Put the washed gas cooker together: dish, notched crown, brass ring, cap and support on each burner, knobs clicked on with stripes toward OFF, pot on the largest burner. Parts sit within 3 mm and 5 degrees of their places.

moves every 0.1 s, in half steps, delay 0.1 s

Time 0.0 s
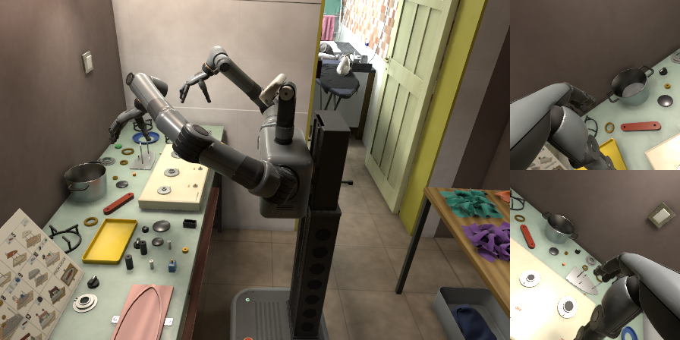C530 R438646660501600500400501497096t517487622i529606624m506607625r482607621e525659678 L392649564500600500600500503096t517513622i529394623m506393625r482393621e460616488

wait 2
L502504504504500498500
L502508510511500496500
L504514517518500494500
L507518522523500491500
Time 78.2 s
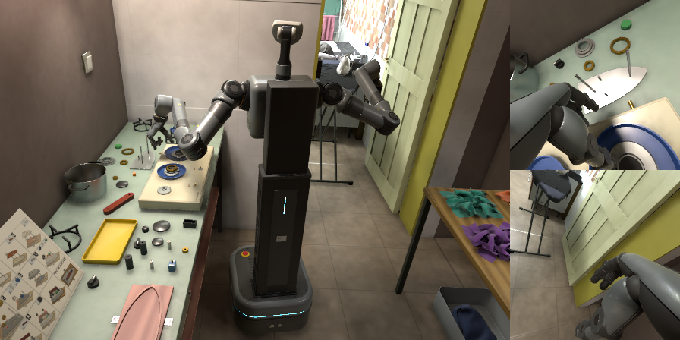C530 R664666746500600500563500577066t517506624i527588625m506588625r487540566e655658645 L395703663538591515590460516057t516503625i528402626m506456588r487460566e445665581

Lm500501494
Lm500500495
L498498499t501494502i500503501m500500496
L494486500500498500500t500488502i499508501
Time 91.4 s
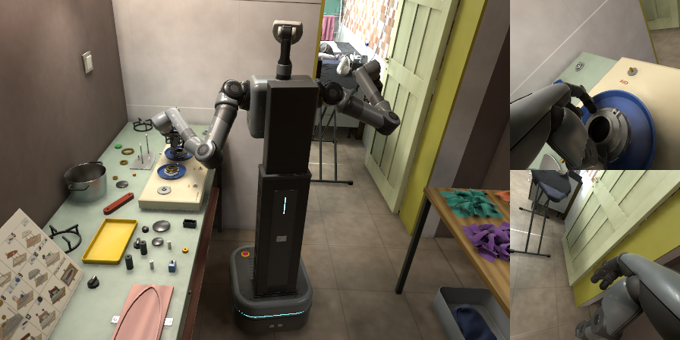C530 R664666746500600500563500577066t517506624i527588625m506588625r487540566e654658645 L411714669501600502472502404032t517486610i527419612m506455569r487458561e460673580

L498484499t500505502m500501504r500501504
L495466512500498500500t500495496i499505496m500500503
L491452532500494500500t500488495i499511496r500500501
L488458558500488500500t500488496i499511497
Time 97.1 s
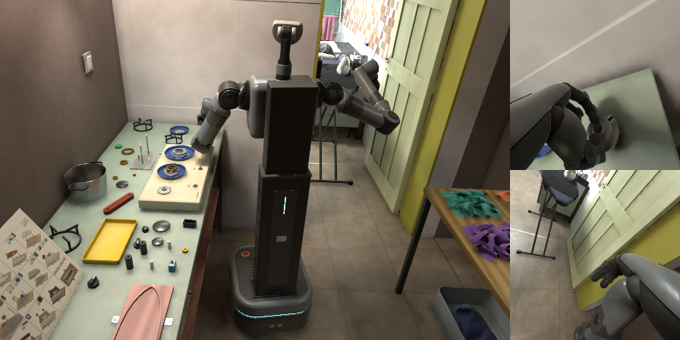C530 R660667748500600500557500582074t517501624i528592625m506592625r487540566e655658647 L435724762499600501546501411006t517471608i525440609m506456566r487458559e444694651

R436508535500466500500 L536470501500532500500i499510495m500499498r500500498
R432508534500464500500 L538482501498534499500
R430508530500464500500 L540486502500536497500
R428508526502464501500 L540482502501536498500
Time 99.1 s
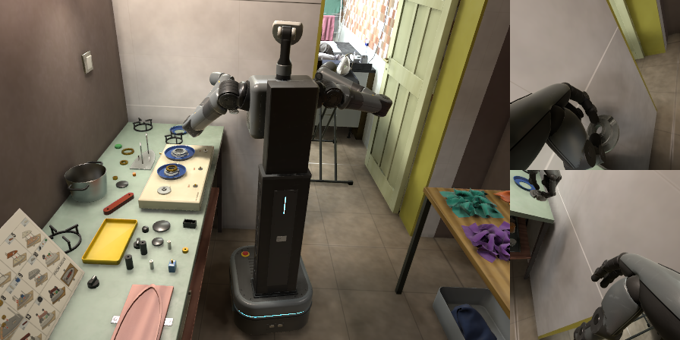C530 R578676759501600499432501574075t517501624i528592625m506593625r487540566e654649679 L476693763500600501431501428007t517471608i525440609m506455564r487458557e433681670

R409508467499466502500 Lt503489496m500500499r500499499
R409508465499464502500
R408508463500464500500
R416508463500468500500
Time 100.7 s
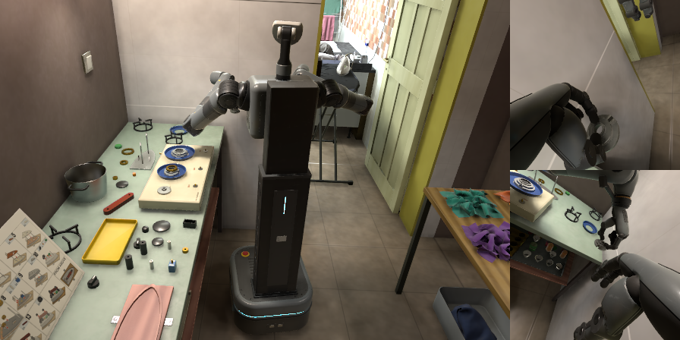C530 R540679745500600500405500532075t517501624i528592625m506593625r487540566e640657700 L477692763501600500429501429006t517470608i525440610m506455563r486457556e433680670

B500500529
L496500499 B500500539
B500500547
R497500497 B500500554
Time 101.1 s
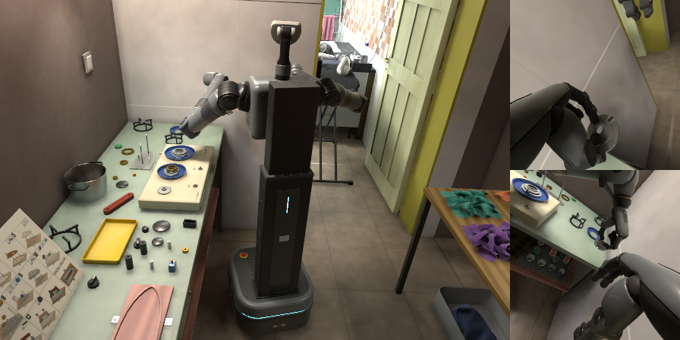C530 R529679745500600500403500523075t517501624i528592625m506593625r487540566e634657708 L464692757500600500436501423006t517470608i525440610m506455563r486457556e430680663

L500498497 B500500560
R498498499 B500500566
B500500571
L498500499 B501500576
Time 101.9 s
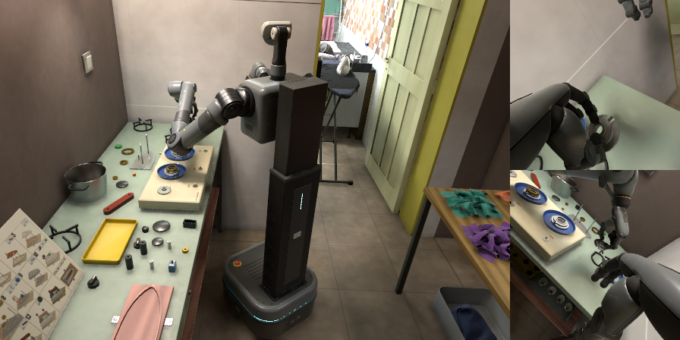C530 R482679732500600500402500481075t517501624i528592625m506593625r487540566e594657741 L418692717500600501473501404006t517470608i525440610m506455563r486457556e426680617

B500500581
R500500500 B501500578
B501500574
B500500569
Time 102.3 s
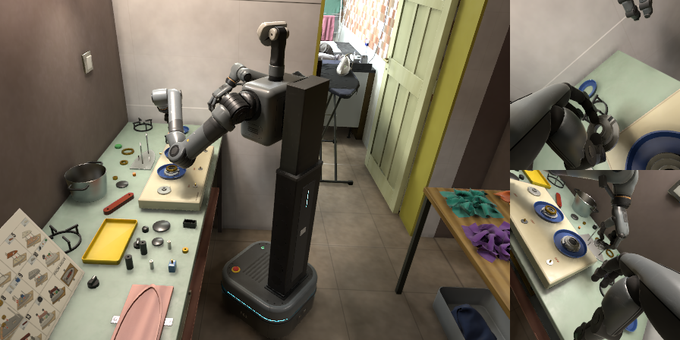C530 R459679716500600500409500458075t517501624i528592625m506593625r487540566e566657752 L400692686500600501497501400006t517470608i525440610m506455563r486457556e432680591

B500500563
B500500556
B501500549
B501500541
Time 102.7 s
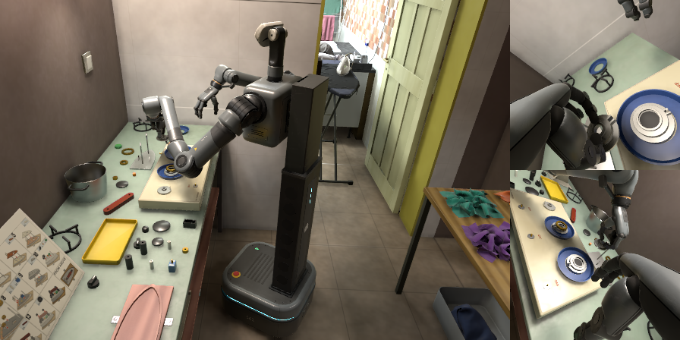C530 R445679700500600500419500442075t517501624i528592625m506593625r487540566e541657755 L392692660500600501516501401006t517470608i525440610m506455563r486457556e441680572

R500500503 L500500503 B500500532
B500500522
R504500501 L503498503 B500500512
R503500503 L502498504 B500500505
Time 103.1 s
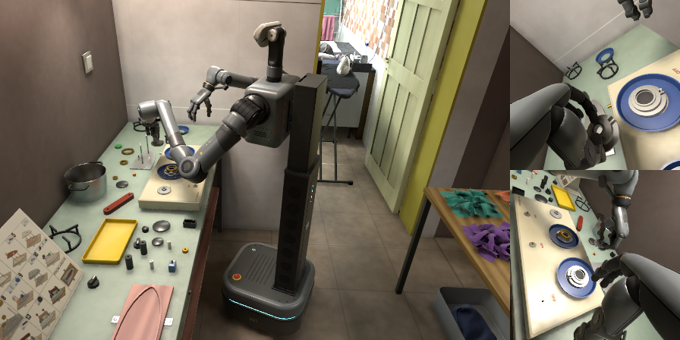C530 R438679692500600500424500435075t517501624i528592625m506593625r487540566e528657755 L390692648500600501524501403006t517470608i525440610m506455563r486457556e447680563

B500500507
B501500517
L500500497 B502500530
R498500496 B503500542
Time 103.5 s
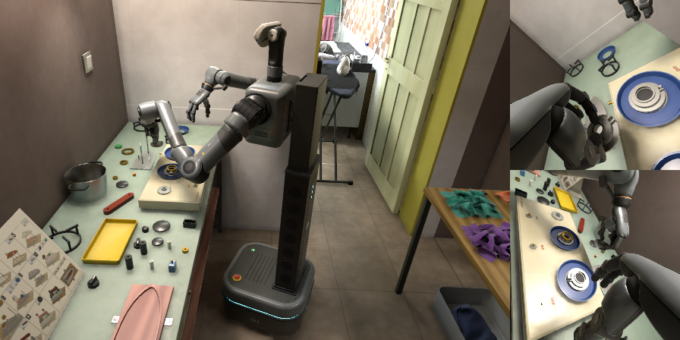C530 R437679690500600500426500432075t517501624i528592625m506593625r487540566e525657755 L390692644500600501527501404006t517470608i525440610m506455563r486457556e449680561

L498500493 B503500551
B503500558
R501498498 B504500565
R501498498 B504500571
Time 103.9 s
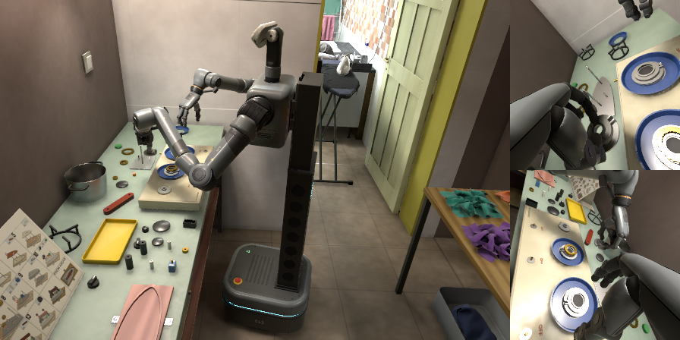C530 R427679674500600500438500422075t517501624i528592625m506593625r487540566e506657753 L388692620500600501542501409006t517470608i525440610m506455563r486457556e459680549

R500500497 B504500576
L500500497 B505500579
B505500580
B505500580
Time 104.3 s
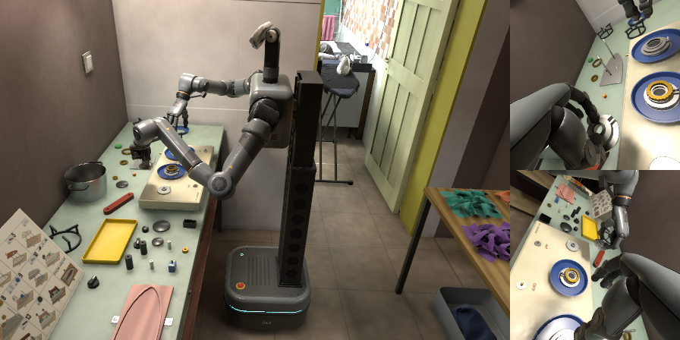C530 R418679648500600500457500410075t517501624i528592625m506593625r487540566e478657744 L392692588500600501562501421006t517470608i525440610m506455563r486457556e476680535

B505500578
B505500575
B504500570
B503500564
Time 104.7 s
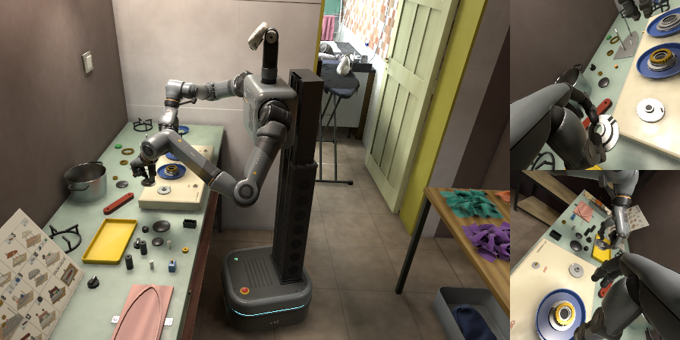C530 R415679622500600500479500402075t517501624i528592625m506593625r487540566e451657728 L403692557500600501578501437006t517470608i525440610m506455563r486457556e498680524

B503500555
L500498503 B503500546
R500500503 B503500535
L497500503 B502500525
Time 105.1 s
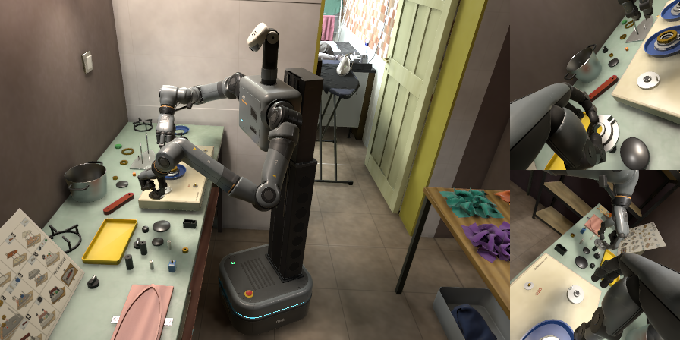C530 R417679603500600500495500400075t517501624i528592625m506593625r487540566e434657712 L416692537499600501587501450006t517470608i525440610m506455563r486457556e515680520

B501500514
R499498504 L499498504
hold
hold
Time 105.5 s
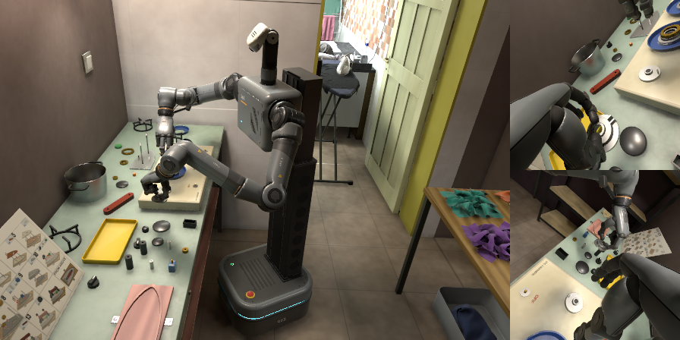C530 R417679599500600500499500400075t517501624i528592625m506593625r487540566e429657707 L418692533499600501589501454006t517470608i525440610m506455563r486457556e520680520

hold
hold
L501500498
hold
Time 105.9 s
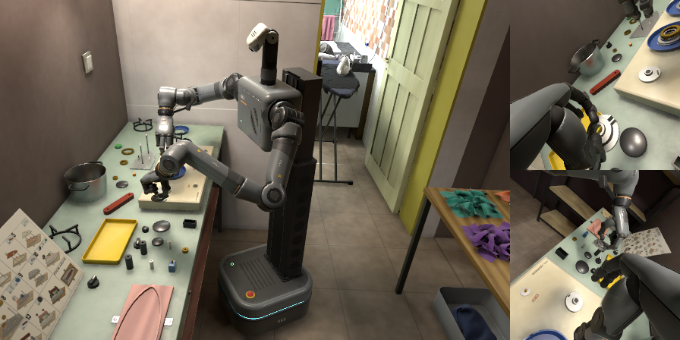C530 R417679599500600500498500400075t517501624i528592625m506593625r487540566e430657708 L418692533499600500589501454006t517470608i525440610m506455563r486457556e520680520

hold
hold
R500506500e500506500 L500506500e500506500
R500520500e500520500 L500520500e500520500
R500536500e500536500 L500536500e500536500
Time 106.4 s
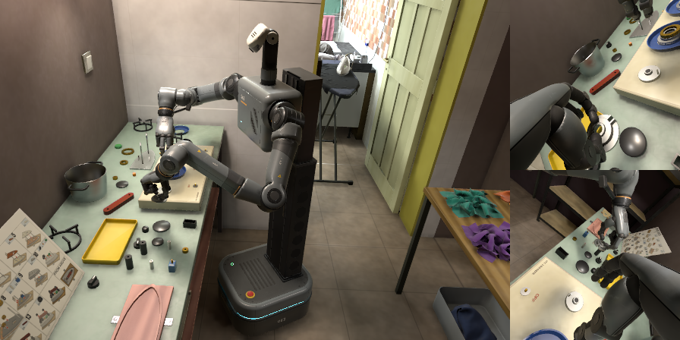C530 R417680599500600500498500400075t517501624i528592625m506593625r487540566e430658708 L418693533499600500589501454006t517470608i525440610m506455563r486457556e520681520

R500548500e502544501 L500548500e502544501
R500552500e503546503 L500552500e503546503
R500548500e502544501 L500548500e502542501
R502542501e500542500 L500542500e500540500
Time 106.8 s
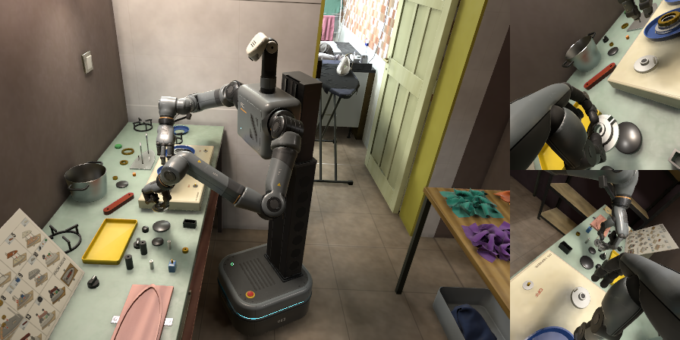C530 R417691599500600500498500400075t517501624i528592625m506593625r487540566e430666708 L418704533499600501589501454006t517470608i525440610m506455563r486457556e521690520

R502538501e500540500 L500538500e498540499
R500538500e498540499 L500536500e498540499
R500536500e498540499 L500534500e498540499
R500526500e497534497 L500524500e497536497
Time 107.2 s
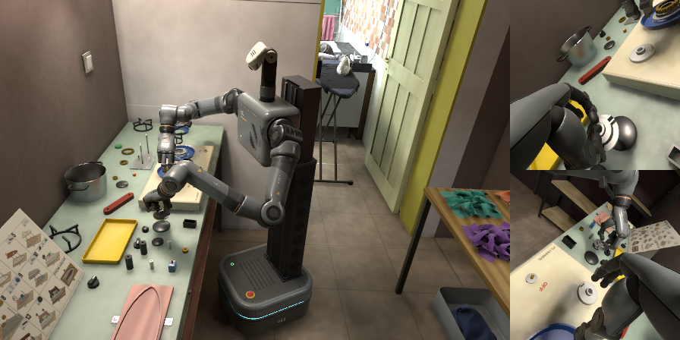C530 R417700599500600500498500400075t517501624i528592625m506593625r487540566e430676708 L418713533499600500589501454006t517470608i525440610m506455563r486457556e521698520

L500510500
hold
hold
hold
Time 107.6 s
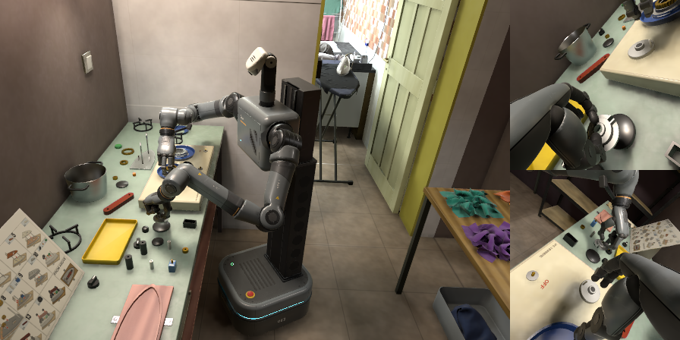C530 R417702599500600500498500400075t517501624i528592625m506593625r487540566e429680708 L418715533499600500589501454006t517470608i525440610m506455563r486457556e520703519

R500502500
R499500502
R491490508
R479482519500502500500
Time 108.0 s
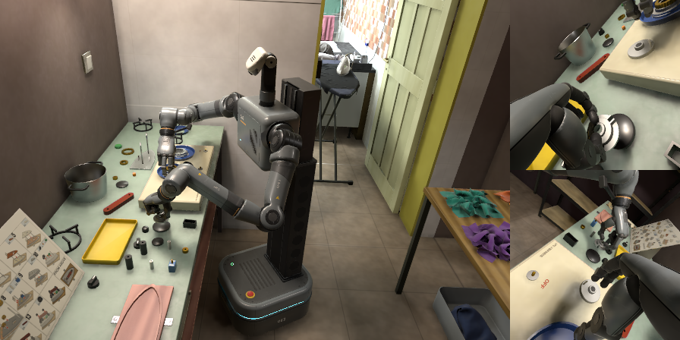C530 R417702600500600500498500400075t517501624i528592625m506593625r487540566e430680708 L418715533499600500589501454006t517470608i525440610m506455563r486457556e520703520

R463480534500506500500
R447482550500508500500 L502500501
R434484562500510500500
R428484570500510500500
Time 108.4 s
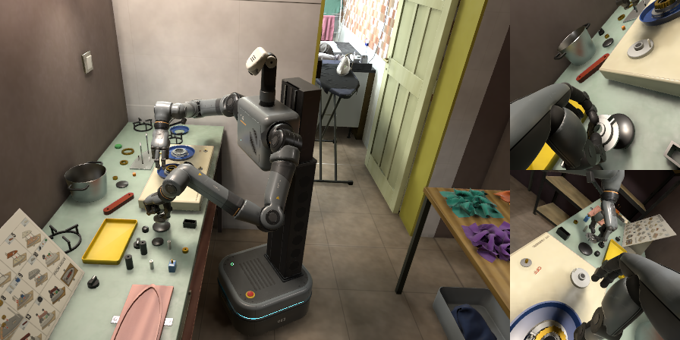C530 R407697608500600500494500400075t517501624i528592625m506593625r487540566e432676713 L418715533499600501589501454006t517470608i525440610m506455563r486457556e520703520

R425486573500510500500
R424488574500512500500
R425490575500512500500
R427490577500512500500
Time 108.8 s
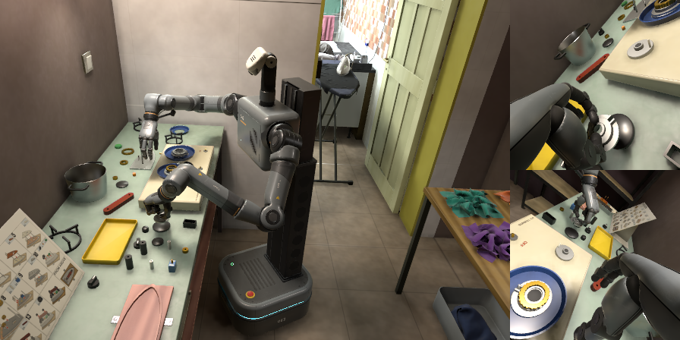C530 R391695624500600499485499401075t517501624i528592625m506593625r487540566e437672721 L418715534499600501589501454006t517470608i525440610m506455563r486457556e520703520

R428492578500510500500
R430494579502510501500
R433496582502512501500
R433498582500512500500
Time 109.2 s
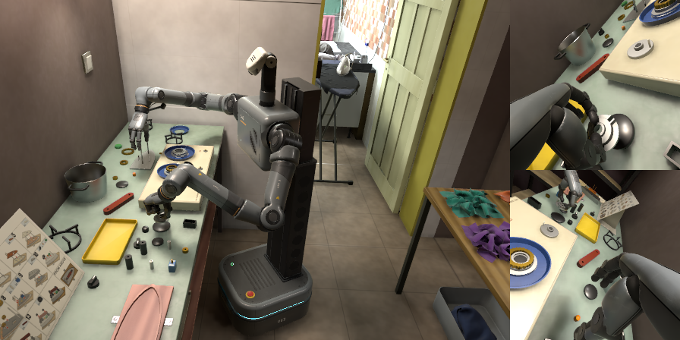C530 R375693641500600499477499403075t517501624i528592625m506593625r487540566e440670724 L418715534499600500589501454006t517470608i525440610m506455563r486457556e520703520

R434502583500512500500
R436506585502512501500
R436510585502512501500
R439514584500512500500
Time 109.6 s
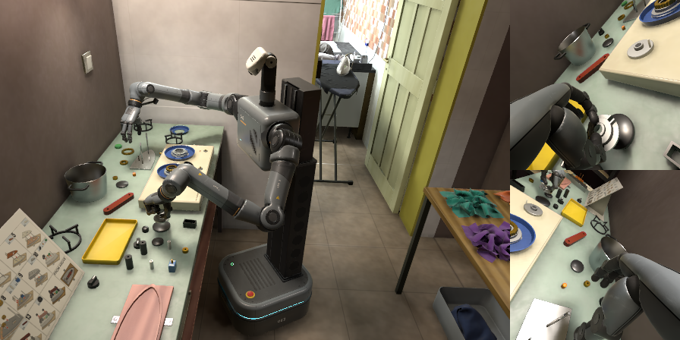C530 R361694660500600499469499405075t517501624i528592625m506593625r487540566e441669726 L418715534499600500589501454006t517470608i525440610m506455563r486457556e520703520

R443518585500512500500
R443524585500512500500
R446532585502510501500
R449538585502510501500
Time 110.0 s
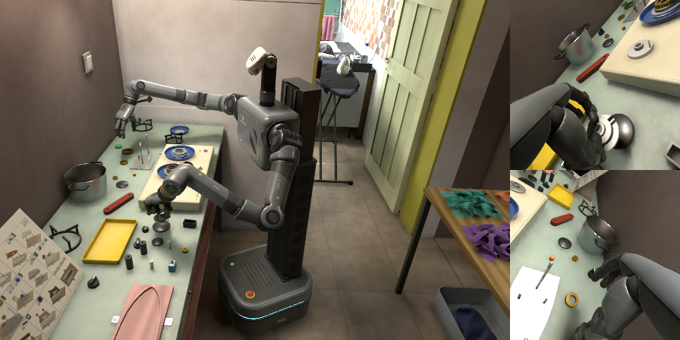C530 R348699679500600498461498408075t517501624i528592625m506593625r487540566e439669724 L418715534499600500589501454006t517470608i525440610m506455563r486457556e520703520

R452548580500510503500
R457560571499510502500
R469566555500508500500
R478564539502506501500
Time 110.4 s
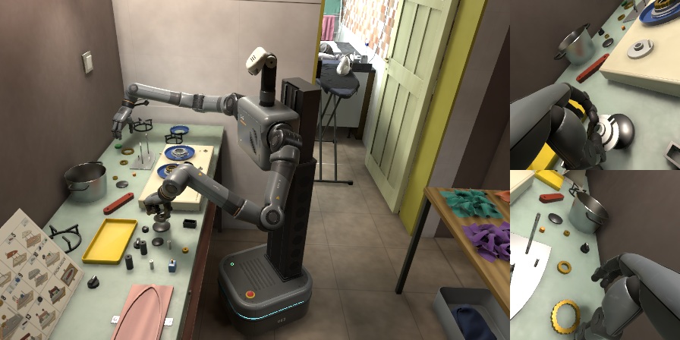C530 R339710695500600497454497411075t517501624i528592625m506593625r487540566e435671720 L418715534499600500589501454006t517470608i525440610m506455563r486457556e520703520

R487550521
R496534507
R499516502
hold
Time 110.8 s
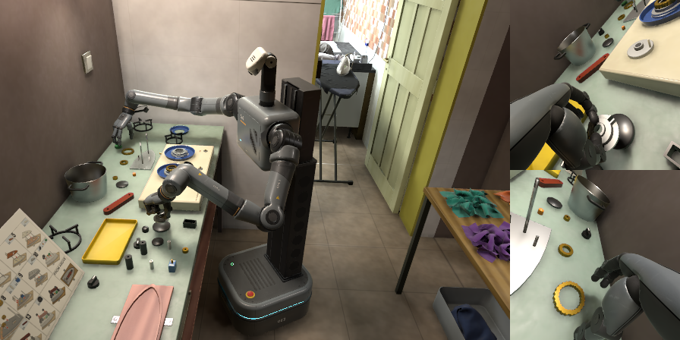C530 R337720699499600498453498412075t517501624i528592625m506593625r487540566e433674716 L418715534499600500589501454006t517470608i525440610m506455563r486457556e520703520

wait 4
R502498501
hold
hold
R503500500
R506506492
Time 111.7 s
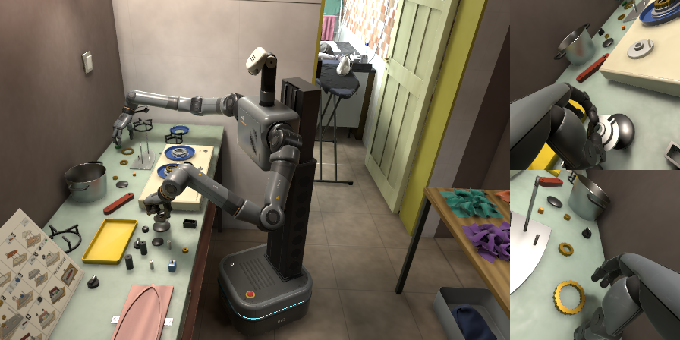C530 R337720700499600498453498412075t517501624i528592625m506593625r487540566e433674716 L418715534499600500589501454006t517470608i525440610m506455563r486457556e520703520

R511512483
R515522476e514508514
R515530476
R511532483
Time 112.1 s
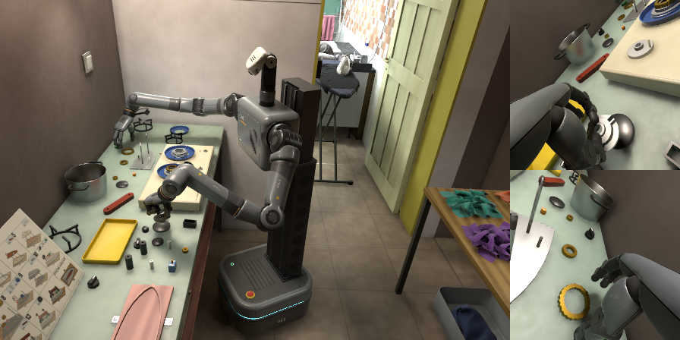C530 R339723696499600498453498412075t517501624i528592625m506593625r487540566e436676718 L418715534499600500589501454006t517470608i525440610m506455563r486457556e520703520

R505530491
R501526498 Lt502489494i499509495
R500524500501500498500
R500520500
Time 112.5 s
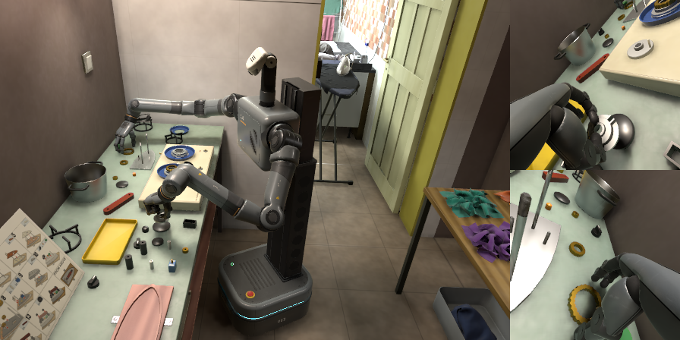C530 R340729694499600498453498412075t517501624i528592625m506593625r487540566e437678719 L418715534499600500589501454006t517470608i525440610m506455563r486457556e520703520

R500514500500500500500
hold
hold
hold
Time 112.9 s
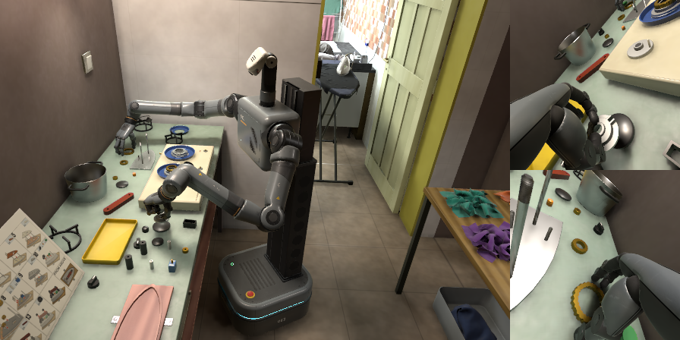C530 R340731694499600499453499412075t517501624i528592625m506593625r487540566e437679718 L418715533499600500589501454006t517470608i525440610m506455563r486457556e520703520

Rt500506500i500496500m500495500
R502508501t500511500i499490500m500489500
Rt500512500i499490500m500488500
Rt500513500i499491500m500494500
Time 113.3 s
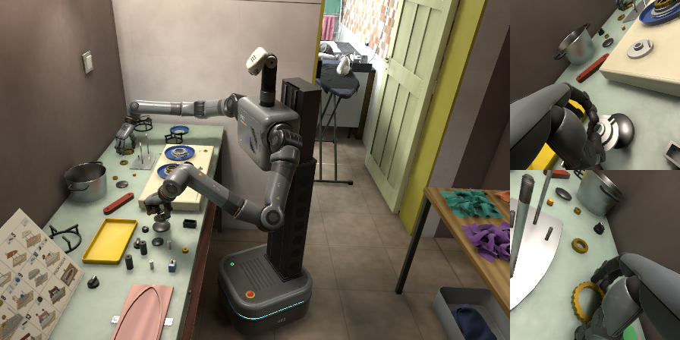C530 R340731694499600499452499412066t516503623i527586625m506586625r487540566e437679718 L418715533499600500589501454006t517470608i525440610m506455563r486457556e520703520

Rt500506501i500503500m500495500
Rt501506500i500500499m500498499
Rt501512500i500497499m500495499r500500497
Rt501517499i499492499m500494498
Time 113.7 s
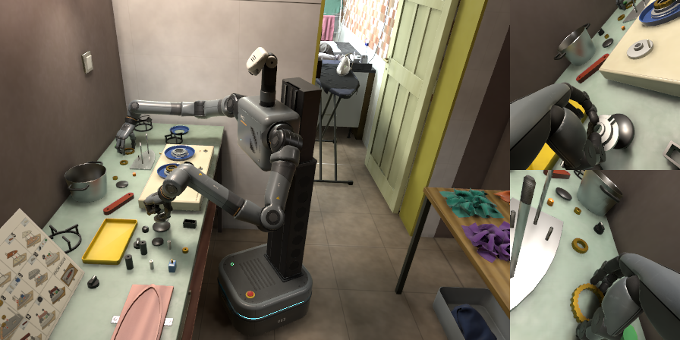C530 R340731694500600499452499412060t516506624i527584625m506581625r487540566e437679718 L418715534499600500589501454006t517470608i525440610m506455563r486457556e520703520

Rr500500497
Rt501519499i499493500m500492499r500500497
Rr500500497
Rr500500497
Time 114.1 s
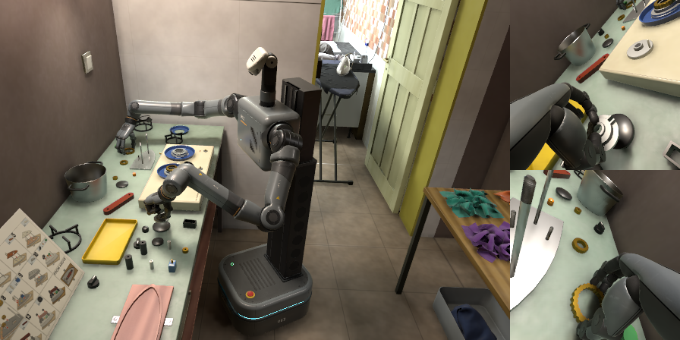C530 R341731694500600499452499412057t516507623i527581624m506580624r487540562e437679718 L418715534499600500589501454006t517470608i525440610m506455563r486457556e520703520

Ri500493500r500500497
R498500499
R498486499r500501497
R500462500
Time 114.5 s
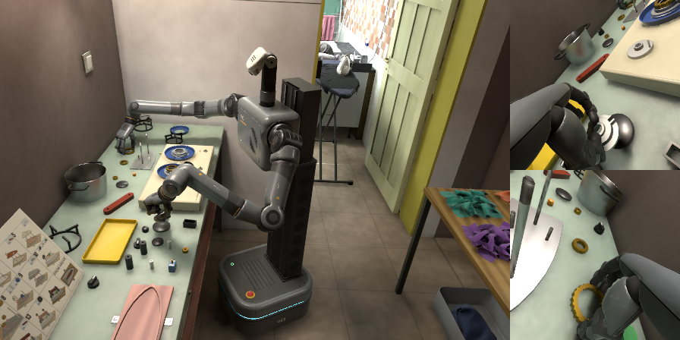C530 R340731694500600499453499412057t516508624i527581625m506580625r487540559e437679718 L418715534499600500589501454006t517470608i525440610m506455563r486457556e520703520

R506436500
R512416495499496502500m500492498r500501499
R519404493500494500500
R529402488500490500500
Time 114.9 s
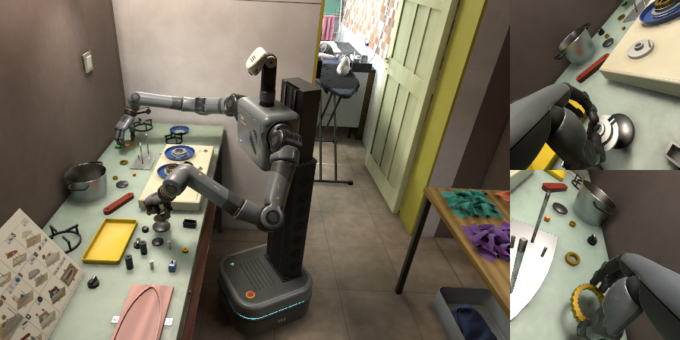C530 R342717693499600498454498411057t516508624i527581625m506580625r487542557e438675721 L418715533499600500589501454006t517470608i525440610m506455563r486457556e520703520

R540408484500488500500
R552416479500484500500e522464529
R566426475498478499500
R576442470498474499500 Lt502490496i499510495
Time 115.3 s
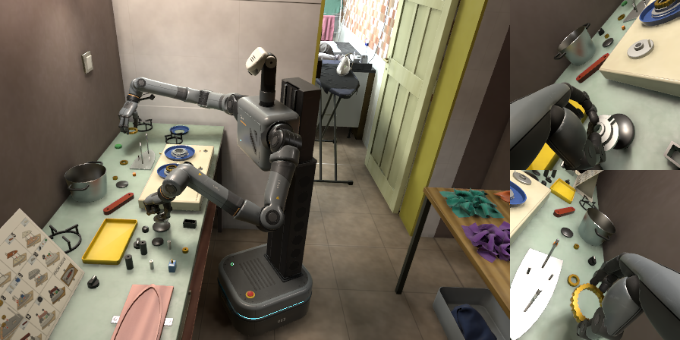C530 R351697690499600499463498407057t516508624i527581625m506580625r487542557e442668727 L418715534499600500589501454006t517470608i525440610m506455563r486457556e520703520

R585462465501472498500
R592482463501470498500
R595498463498470499500
R594512464498470499500
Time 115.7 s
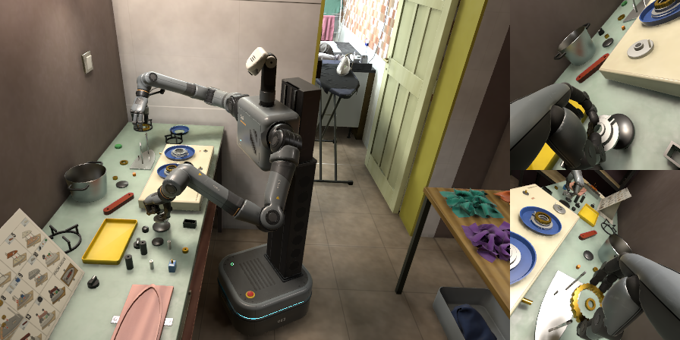C530 R370690682499600499484499401057t516508624i527581625m506580625r487542557e450666733 L418715534499600501589501454006t517470608i525440610m506455563r486457556e520703520

R594520464500468497500
R594524464500468497500
R592528463498470499500e541526511
R587530466498472499500
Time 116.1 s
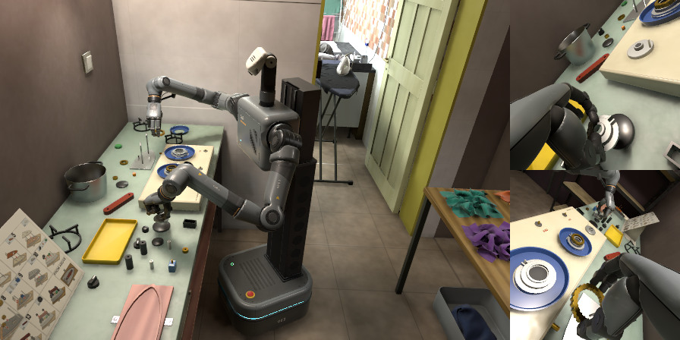C530 R390694674500600498507498400057t516508624i527581625m506580625r487542557e459672736 L418715534499600500589501454006t517470608i525440610m506455563r486457556e520703520

R576532470500474497500
R555532479501482498500
R530530486500490500500
R512522495498496499500
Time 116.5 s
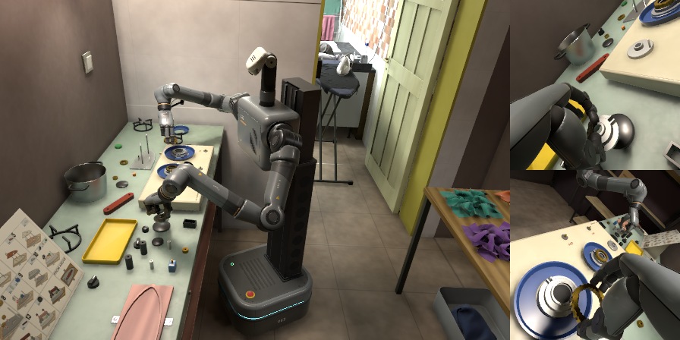C530 R404701668500600499522499403057t516508624i527581625m506580625r487542557e466677737 L418715534499600500589501454006t517470608i525440610m506455563r486457556e520703520

R504510498
hold
hold
hold
R511502499
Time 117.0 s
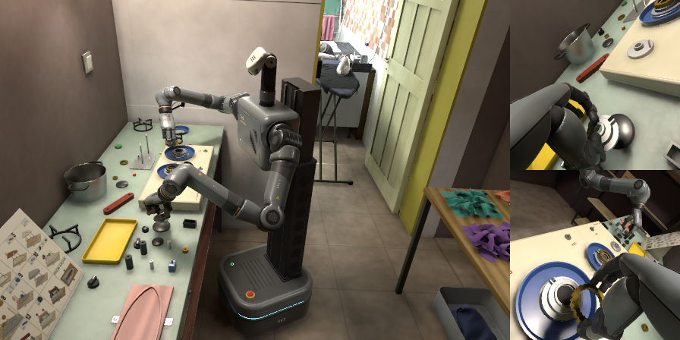C530 R405703668501600498523498403057t516508624i527581625m506580625r487542557e467678737 L418715534499600500589501454006t517470608i525440610m506455563r486457556e520703520

R523506498501500498500
R534512497
R539518497504500498500
R531522498
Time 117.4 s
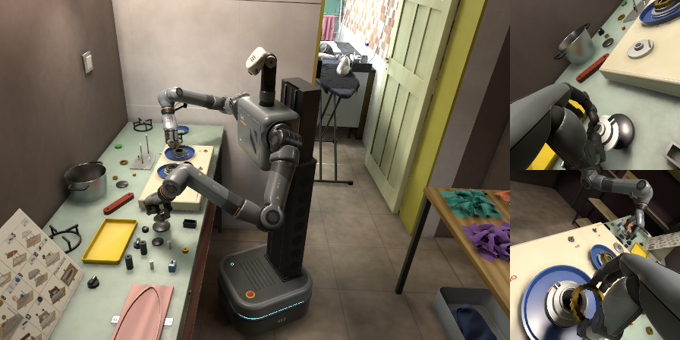C530 R409705667501600499523498403057t516508624i527581625m506580625r487542557e470679738 L418715534499600500589501454006t517470608i525440610m506455563r486457556e520703520

R517522499
R506522500
R501520498
R500516500
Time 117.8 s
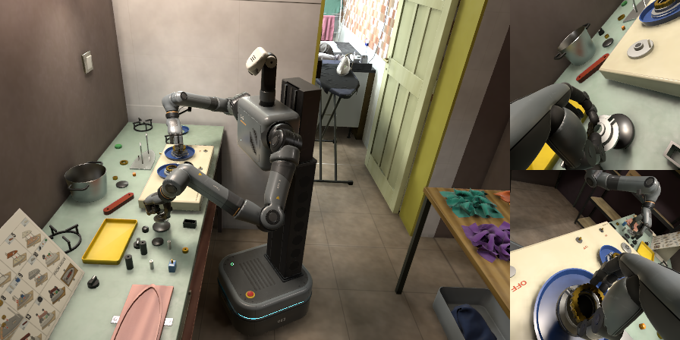C530 R414710667502600500523500403057t516508624i527581625m506580625r487542557e475681738 L418715534499600500589501454006t517470608i525440610m506455563r486457556e520703520

R500512500
hold
hold
Rt501514499i500494499m500494499r500501500
